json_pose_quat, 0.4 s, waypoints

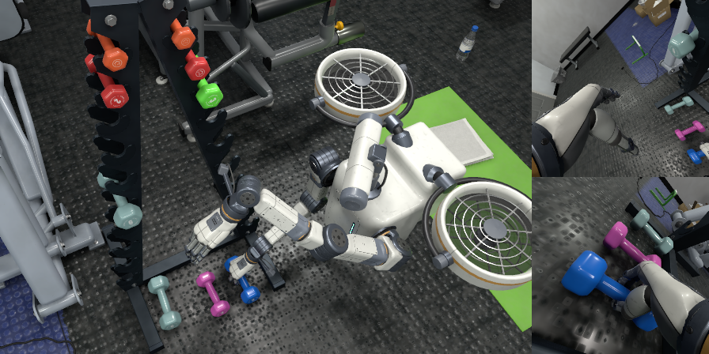R 382 -165 26, -3 -2 -100, 100 -1 -3, 14, tips 15 30 124, 23 59 125, 5 59 125, -10 40 61, -21 39 55. L 530 -37 729, 0 0 -100, -100 0 0, 96, tips 15 12 123, 21 -106 124, 4 -106 125, -13 -107 122, -28 -104 102. Camera 707 514 1872, -29 -48 -83, -88 48 3
{"right": {"position": [0.382, -0.165, 0.026], "rotation": [0.004, -0.709, -0.705, 0.016], "gripper": 0.014, "thumb": [0.015, 0.030, 0.124], "index": [0.023, 0.059, 0.125], "middle": [0.005, 0.059, 0.125], "ring": [-0.010, 0.040, 0.061], "little": [-0.021, 0.039, 0.055]}, "left": {"position": [0.530, -0.037, 0.729], "rotation": [0.000, 0.707, -0.707, 0.000], "gripper": 0.096, "thumb": [0.015, 0.012, 0.123], "index": [0.021, -0.106, 0.124], "middle": [0.004, -0.106, 0.125], "ring": [-0.013, -0.107, 0.122], "little": [-0.028, -0.104, 0.102]}}

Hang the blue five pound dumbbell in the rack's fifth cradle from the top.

{"right": {"position": [0.382, -0.165, 0.038], "rotation": [0.005, -0.711, -0.703, 0.014], "gripper": 0.000, "thumb": [0.019, 0.061, 0.110], "index": [0.020, 0.042, 0.118], "middle": [0.005, 0.044, 0.117], "ring": [-0.010, 0.041, 0.057], "little": [-0.021, 0.040, 0.053]}}
